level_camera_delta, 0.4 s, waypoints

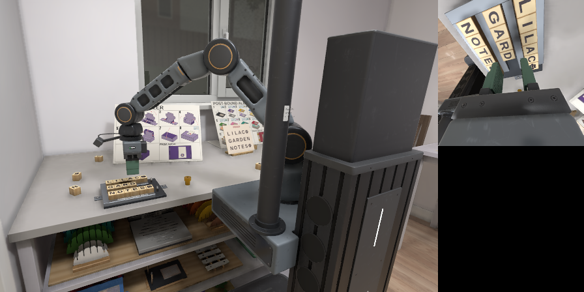R -284 294 769, -2 100 -1, -38 0 92, 35. Base. Camera 1119, 1 26 97, 100 -3 0

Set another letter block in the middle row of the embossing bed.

R463507514493559513500 B500500500
